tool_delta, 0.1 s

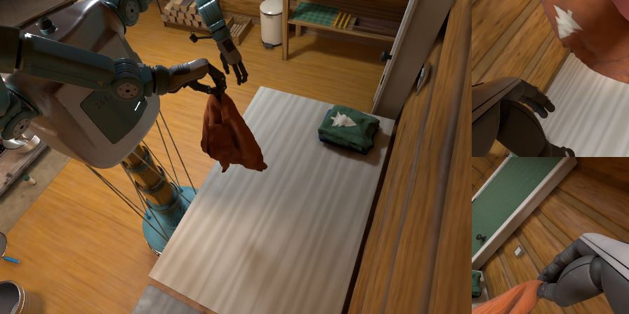R -110 552 573, 48 86 15, 83 -50 26, 0, tips 15 38 125, 22 51 126, 6 52 126. L -96 780 869, 0 100 0, -62 0 78, 60, tips 15 -9 124, 21 -84 125, 4 -85 125. Base. Camera 1223, -9 83 55, 99 11 0

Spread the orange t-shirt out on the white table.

R500499501502500500500t504537481i496476487m499488493 L501499500501502499499t500500500i500500500m500500500 B500500500
